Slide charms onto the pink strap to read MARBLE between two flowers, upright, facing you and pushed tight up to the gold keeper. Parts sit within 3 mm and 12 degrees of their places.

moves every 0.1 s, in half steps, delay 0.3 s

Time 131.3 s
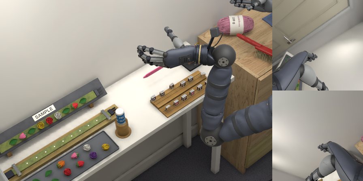C546 R583781631409485462460511591096t515488623i521606624m504606625r487607622l472604602e692836596 L495733526433492574574494567096t515512623i521394624m504394625r487393622l472396602e540815494

hold
B501500503
B504500511
B507500523
L497502500 B511500535
R494500499 L496502498 B515501546
R496500498 B518501555
R496500498 L498502497 B520501562
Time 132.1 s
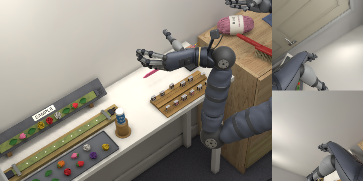C546 R574781629411484457455511589096t515488623i521606624m504606625r487607622l472604602e685836600 L492733519428492569570494571096t515512623i521394624m504394625r487393622l472396602e539815489

B522501568
R499500498 B524502574
L499500498 B525502578
B526502579
B526502578
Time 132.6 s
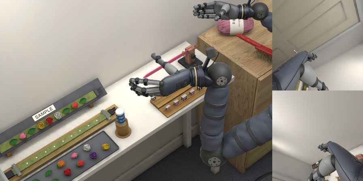C546 R539781612424484437435511575096t515488623i521606624m504606625r487607622l472604602e653836611 L485733486414492550551494586096t515512623i521394624m504394625r487393622l472396602e538815468

B525502577
B524502573
B522502567
B520501560
B517501552
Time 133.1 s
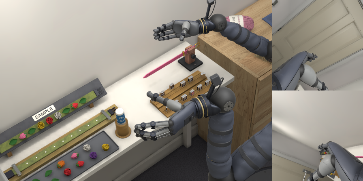C546 R502781582446485417416511553096t515488623i521606624m504606625r487607622l472604602e612837614 L487733446403492523524494597096t515512623i521394624m504394625r487393622l472396602e544815444

B514501544
R504498502 L502498503 B511501534
R504498502 B507501523
L500498503 B504501511
R502500506 L501498504
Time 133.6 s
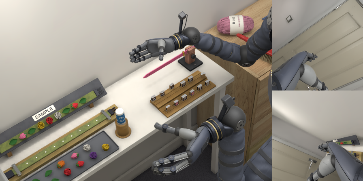C546 R484781558462485409408511537096t515488623i521606624m504606625r487607622l472604602e586837609 L495733421400492505505494600096t515512623i521394624m504394625r487393622l472396602e550815430

hold
R501500502
hold
hold
hold
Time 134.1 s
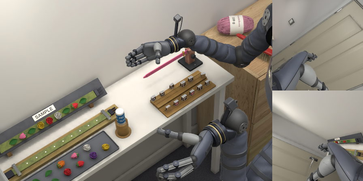C546 R483781556464484408407511535096t515488623i521606624m504606625r487607622l472604602e584836609 L496733420400492503504494600096t515512623i521394624m504394625r487393622l472396602e551815429

hold
B500500500
L500496500
R500502500e508492501 L500490500e500490500
Re515482503 L500480500e503480500
Re519474505 L503472500e503474500
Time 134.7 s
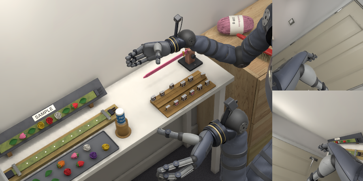C546 R483781556464484408407511535096t515488623i521606624m504606625r487607622l472604602e584836609 L496733419400492503504494600096t515512623i521394624m504394625r487393622l472396602e551815429

Re519470505 L503468500e501468502
Re519468505 L500466500e500466500
Re519466505 L500464500e502464499
Re518466506 L500466500e502466499
R500500500e515470506 L500472500e501472502
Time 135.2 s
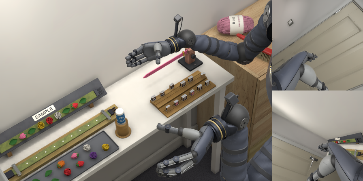C546 R483781556464485408407511535096t515488623i521606624m504606625r487607622l472604602e588830610 L496726419400492503504494600096t515512623i521394624m504394625r487393622l472396602e551807429

Re509478505 L500480500e501480502
R500498500 L500488500e500488500
hold
hold
hold
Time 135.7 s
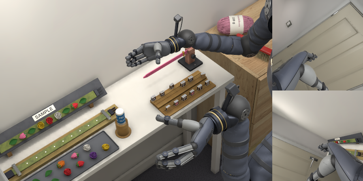C546 R483781556464485408407511535096t515488623i521606624m504606625r487607622l472604602e592823612 L496719419400492503504494600096t515512623i521394624m504394625r487393622l472396602e551801429

R503498500497500500500
R504498502493500498500
R506498501485498494500e507502499
R507496502475498491500e511502501
R511496504469498489500
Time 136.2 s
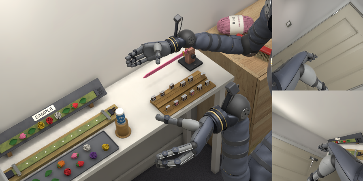C546 R483781556464483408407512535096t515488623i521606624m504606625r487607622l472604602e592823611 L496719419400492503504494600096t515512623i521394624m504394625r487393622l472396602e551801429

R515496509460498485500e522506495
R517496512451496483500e526506497
R520496515443496479500e532506495
R519498521436496477500e535506493
R520500525429494475500e539506492
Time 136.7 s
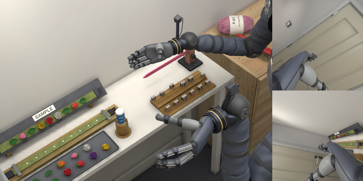C546 R485779557462462415409530527096t515488623i521606624m504606625r487607622l472604602e597825610 L496719419400492503504494600096t515512623i521394624m504394625r487393622l472396602e551801429

R522504531420494474500e543506489
R524510537415494473500e547506491
R525518544411494471500e549504491
R526524549406492472500e553502489
R527530550401494471500e554500488
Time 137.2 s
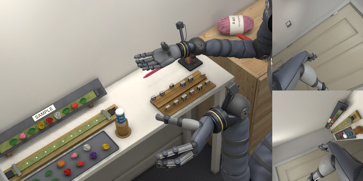C546 R490778566452427452419558492096t515488623i521606624m504606625r487607622l472604602e608826608 L496719419400492503504494600096t515512623i521394624m504394625r487393622l472396602e551801429

R528540552398494471500e555498489
R533546555390496474500e560496488
R538556554389498476500e560492486
R540558550391500479500e558490487
R542562546394502482500e556488487
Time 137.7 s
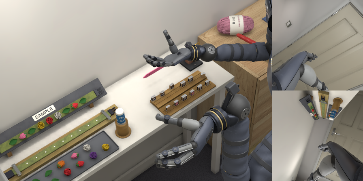C546 R497787582432429518436544437096t515488623i521606624m504606625r487607622l472604602e623826604 L496719419400492503504494600096t515512623i521394624m504394625r487393622l472396602e551801429

R544566542396506485500e554486485
R547568537397508489500e554484485
R552566533400512493500e554482485
R554562529405516493500e552480485
R554560523409518495500e547480486
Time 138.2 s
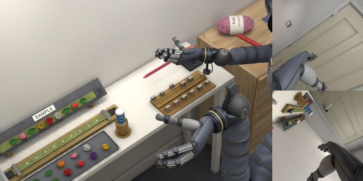C546 R508806596425488565438481424096t515488623i521606624m504606625r487607622l472604602e638822601 L496719419400492503504494600096t515512623i521394624m504394625r487393622l472396602e551801429

R553556519415520499500e543480486
R551550516422522501500e541480488
R550544514430524502500e537478489
R547540511437524501500e533480490
R543536509444522501500e529482492
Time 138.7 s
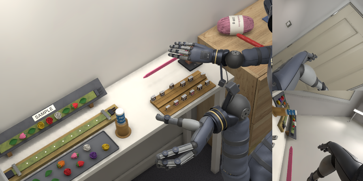C546 R523825603436547560428436473096t515488623i521606624m504606625r487607622l472604602e651817598 L496719419400492503504494600096t515512623i521394624m504394625r487393622l472396602e551801429

R539530507453522502500e525484493
R533522507461520503500e521484494
R528518506468516502500e518488494
R522514505476514501500e513490494
R515510503484510502500e509494498
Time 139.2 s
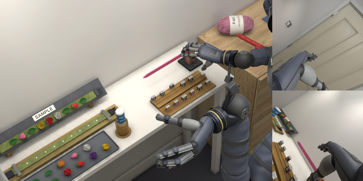C546 R535835605445574540429434524096t515488623i521606624m504606625r487607622l472604602e659812596 L496719419400492503504494600096t515512623i521394624m504394625r487393622l472396602e551801429

R507506499491504502500
R503504500497502500500
hold
hold
hold
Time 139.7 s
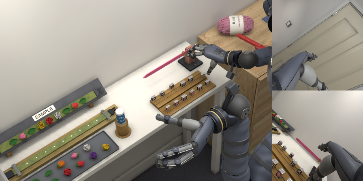C546 R539838606447579532433438541096t515488623i521606624m504606625r487607622l472604602e661810595 L496719419400492503504494600096t515512623i521394624m504394625r487393622l472396602e551801429

Rm500499500
Ri498500500m500485500r500492501l500499501
Ri496500500m500453485r500462496l502480507
Ri495500500m501445465r502437471l505448498
Rm502458453r502446450l507437471
Ri498500500m502482464r502473451l505458452
Rr501495472
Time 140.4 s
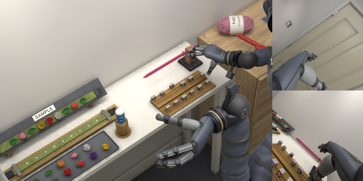C546 R539838606447579532433438541086t515488623i518605624m504573619r487581621l473592607e661810595 L496719419400492503504494600096t515512623i521394624m504394625r487393622l472396602e551801429

Rm501498494l500500482
hold
R498502497498502497500t500508501i500492501r500500499l501500498
R494508492494506492500t500512501i500489501
R490514487487510487500t500513501i500488501
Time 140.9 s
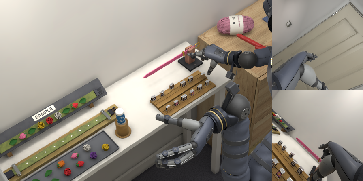C546 R539838606447579532433438541072t515488623i516605624m506544575r490540567l478538561e661810595 L496719419400492503504494600096t515512623i521394624m504394625r487393622l472396602e551801429

R486520483484514482500t500513500i500487500e458532495
R483524478481516479500t500513500i500486500e444538506
R481526476480516478500t500513500i500487500e437540501
R481526479479516476500t500513500i500487500e434540491
R483526478479516476500t500511500i500488500e430536492
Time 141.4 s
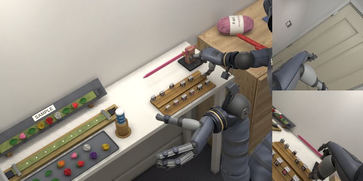C546 R537842602459587528431450553046t515504624i516588625m507543574r490540566l479539560e652817594 L496719419400492503504494600096t515512623i521394624m504394625r487393622l472396602e551801429

R481526476479516476500t500509500i500488500e428532499
R481526479479516476500t500508500i500490500e426528503
R482526481480516478500t500509500i499496500e428524503
R484524482481516479500t500499500e433518505
R486520483484514482500t501507498i501490498m500500499r500501498l500501499e443512505
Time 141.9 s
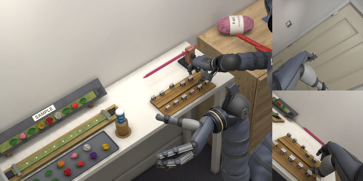C546 R533850596482597514433477570019t515521624i516569625m507543574r490540566l479539560e633826593 L496719419400492503504494600096t515512623i521394624m504394625r487393622l472396602e551801429

R490516487489510486500t500503500i500498500m499500500r500501500e457506506
R494510492493506491500t500509498i501493498m500500499r500500499e472504504
Rt501517495i502487495m500500497r500500497l500500498
Rt500501500i500499500m500501500r500499500l500499500
Rt500503499i500497499m500500499r500500499l500500499
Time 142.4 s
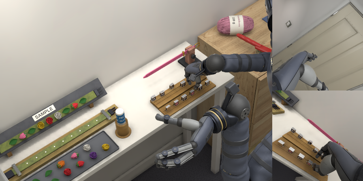C546 R530856591499600501440499580008t516529624i516561625m506543574r490541566l479539559e620829594 L496719419400492503504494600096t515512623i521394624m504394625r487393622l472396602e551801429

Rt499491503i498511503m500500502r500500502l500500502
hold
hold
hold
hold
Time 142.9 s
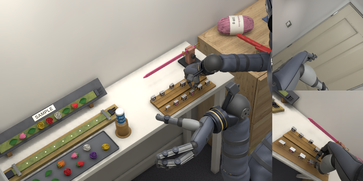C546 R530856591500600500440500580002t515534623i516559624m506543573r490540565l478539559e620829594 L496719419400492503504494600096t515512623i521394624m504394625r487393622l472396602e551801429

hold
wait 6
R498512497
R494524492500498500500
R495528491
R497528492
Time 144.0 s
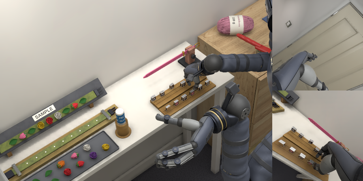C546 R530857591500600500440500580008t515530624i515563625m506543574r490540566l478539560e620829594 L496719419400492503504494600096t515512623i521394624m504394625r487393622l472396602e551801429

R498526497
R500524500
R501514502
R500506500
R500500500
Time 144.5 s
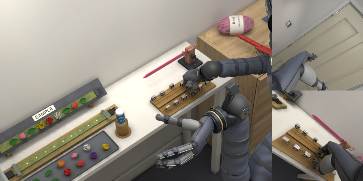C546 R529864589500600500439500580008t515530624i515563625m506543574r490540566l478539560e621829593 L496719419400492503504494600096t515512623i521394624m504394625r487393622l472396602e551801429

hold
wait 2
Rt500505500i500497500
hold
Rt500505500i500496500
Rt500504500i500496500
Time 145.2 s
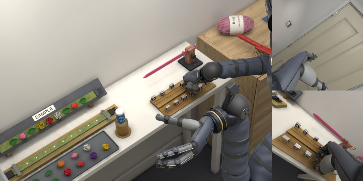C546 R529865589500600500439500580007t515531624i515563625m506543574r490540566l478539560e621829593 L496719419400492503504494600096t515512623i521394624m504394625r487393622l472396602e551801429

Rt500504500
Rt500499500i500496500
Rt500502500i500499500
Rt501506498i501495498m500500499r500500499l501500499
Rt501512496i501492497m500500497r500500497l501500497
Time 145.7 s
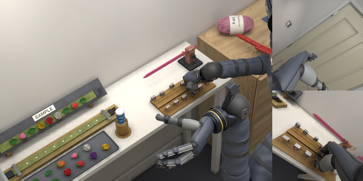C546 R529865589500600500439500580001t515535625i516559626m506543574r490540566l478539560e621829593 L496719419400492503504494600096t515512623i521394624m504394625r487393622l472396602e551801429

hold
R500486500i502491497m500500497r500500497l501500497
R500462500m500500497r500500497l501500497
R493444501m500500497
R486434501m500500497r500500497l500500498e462504504
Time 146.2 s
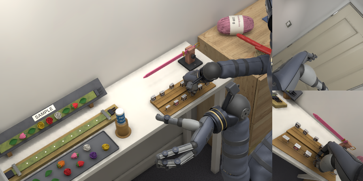C546 R529864589500600500439500580000t515537624i516558625m507544571r490540563l479539557e621829593 L496719419400492503504494600096t515512623i521394624m504394625r487393622l472396602e551801429

R458444502m500500497r500501497l500500498e438506503
R424470504e411502507
R400488505m500500497r500501498l500501498e393496516
R394492508e395490512
R394492508e401486497
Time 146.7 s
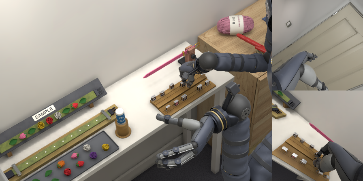C546 R520850589500600500439500580000t515537624i517558625m507544566r490541559l479539553e607830593 L496718419400492503504494600096t515512623i521394624m504394625r487393622l472396602e551801429

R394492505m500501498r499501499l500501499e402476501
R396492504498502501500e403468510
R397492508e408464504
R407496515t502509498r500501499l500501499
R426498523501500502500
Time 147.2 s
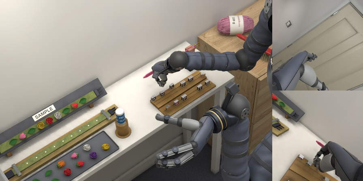C546 R491849591501600500440501580000t515537624i517558625m507545563r490542557l478541552e579825595 L496719419400492503504494600096t515512623i521394624m504394625r487393622l472396602e551801429

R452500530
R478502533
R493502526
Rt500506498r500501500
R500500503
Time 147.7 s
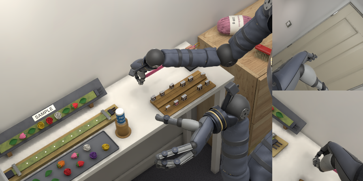C546 R474848597501600500440500580000t516541623i517553624m507545563r490542556l478542551e566819595 L496719419400492503504494600096t515512623i521394624m504394625r487393622l472396602e551801429

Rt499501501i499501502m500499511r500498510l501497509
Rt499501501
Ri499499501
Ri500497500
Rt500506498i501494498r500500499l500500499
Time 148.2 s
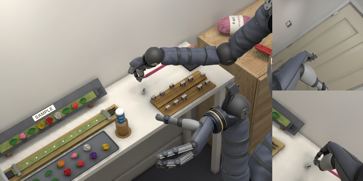C546 R474848599500600500440500580000t515541624i516555626m507543571r490541563l479539557e566818596 L496719419400492503504494600096t515512623i521394624m504394625r487393622l472396602e551801429

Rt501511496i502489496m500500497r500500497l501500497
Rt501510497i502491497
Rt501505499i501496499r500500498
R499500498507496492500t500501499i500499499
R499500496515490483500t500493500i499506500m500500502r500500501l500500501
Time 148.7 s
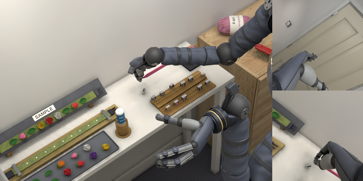C546 R474848599500600500440500580000t515543624i517553626m507544571r490540563l479539557e566818596 L496719419400492503504494600096t515512623i521394624m504394625r487393622l472396602e551801429

R499500493523484474500t500487500i498512500m500500503r500500502l500500502
R500502490531480468500t500487500
R498506488535476464500t500492500i499507500r500500502l500500502
R500514490537476463500
R503526490540476463500
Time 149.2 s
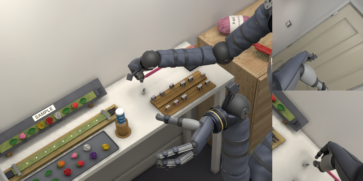C546 R474848598517597517432498573006t515532625i515563626m507544573r490540564l479539558e560815595 L496719419400492503504494600096t515512623i521394624m504394625r487393622l472396602e551801429

R501536489542476466500
R503544488542476469500
R503548490539478472500
R504550492531482478500
R502546493522486485500
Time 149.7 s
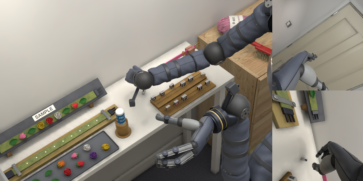C546 R475855597537574557417499556011t515529624i515565626m507544574r490540566l479539560e552810587 L496719419400492503504494600096t515512623i521394624m504394625r487393622l472396602e551801429

R503540498512492493500
R503530500
R501518502
hold
hold
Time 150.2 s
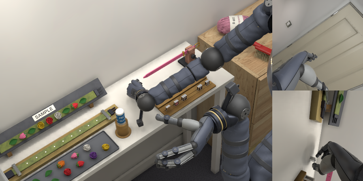C546 R476866596538557573412500547011t515529624i515565626m507544574r490540566l479539560e549808578 L496719419400492503504494600096t515512623i521394624m504394625r487393622l472396602e551801429

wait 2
Rt500506500i501494500
hold
Ri501494500
Rt500505500i500494500
Rt500504500i500494500
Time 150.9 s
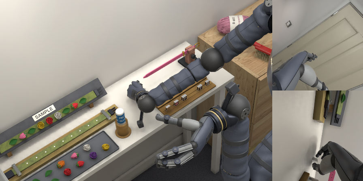C546 R476867596538557573411500546007t515531624i516562626m507544574r490540566l479539560e549808577 L496719419400492503504494600096t515512623i521394624m504394625r487393622l472396602e551801429

Rt500500499i500496500
Rt500504498i501494497l500500499
Rt501508497i502492496m500500497r500500497l500500497
R499492498i501494497l501500497
R499472496498502501500t501509498i501493498m500500497r500500497
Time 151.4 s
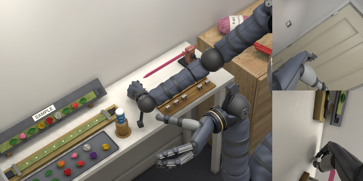C546 R476867596538557573411500546001t515534625i516557627m507544574r490540566l479539560e549808577 L496719419400492503504494600096t515512623i521394624m504394625r487393622l472396602e551801429

R499458483494506505500m500500497r500500497l501501497
R501464453480516513500m500500497
R501476430471526521500m500500497r500500497
R501482420467532529500t500507498m500500497r500501497l500501498
R503486429466532535500
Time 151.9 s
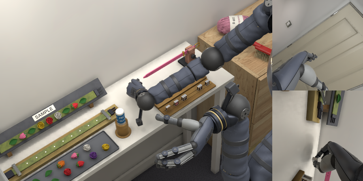C546 R476861593539561569413500549000t515536624i516557626m507544570r490540562l479539555e550808579 L496719419400492503504494600096t515512623i521394624m504394625r487393622l472396602e551801429

R505492448471532541500m500500497
R505496465476532544500
R506496472478530546500t501507498r499501499l500501499
R507496477479530547500e535530505
R507498477479532547500e537528504
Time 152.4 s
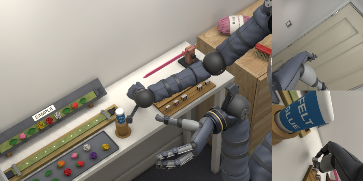C546 R476858574529588536432493573000t515536624i516557626m507544565r490541558l479541553e553811573 L496719419400492503504494600096t515512623i521394624m504394625r487393622l472396602e551801429

R507500477479532547500e531524511
R507500477479530547500e532522508
R507500477479530547500e537522499
R509502475479532547500e540522489
R509502475480532546500e532518498
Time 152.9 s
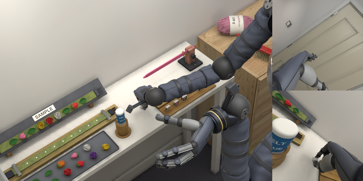C546 R477858567494599513461486591000t515536624i516557626m507544565r490542558l478542552e562819575 L496719419400492503504494600096t515512623i521394624m504394625r487393622l472396602e551801429

R507502474480530546500e526516500
R505506478482526542500e525512496
R504516482486522534500e517508499
R503524488490514523500e507502505
R502528496e502502503
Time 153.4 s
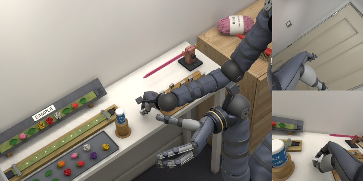C546 R477858560454589502493494600000t515536624i516557626m507544565r490542558l478542552e571823574 L496719419400492503504494600096t515512623i521394624m504394625r487393622l472396602e551801429

R500522500497502502500e502500499
R500512500
hold
hold
hold
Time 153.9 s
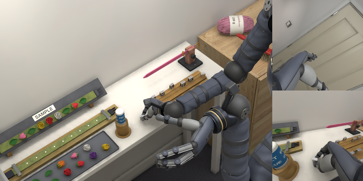C546 R477864558442582501503500600000t515536624i516557626m507544565r490542558l478542552e572824574 L496719419400492503504494600096t515512623i521394624m504394625r487393622l472396602e551801429

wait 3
R503502500499500498500
R506504501496500495500
R508506501495500494500
R507504502494500492500
R507504502494500492500
R506504501495500494500
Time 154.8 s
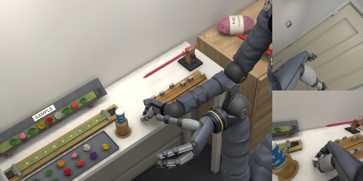C546 R478865557444583500502502600000t515536624i516557626m507544565r490542558l478542552e572824574 L496719419400492503504494600096t515512623i521394624m504394625r487393622l472396602e551801429

hold
hold
hold
Rt501503499i501496499
Rt500499500i500499500
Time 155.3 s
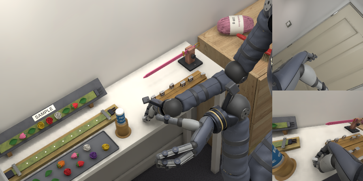C546 R479866558449586496503506600000t515536624i516557626m507544565r490542558l478542552e573824574 L496719419400492503504494600096t515512623i521394624m504394625r487393622l472396602e551801429

Rt500498500i500501500
Rt500498500i500503500
Rt500497500i499504500
Rt500493500i499509500m500500502r500500502l500499502
Rt500494500r500500503l500498504
Rm499499507r500499504l500500503
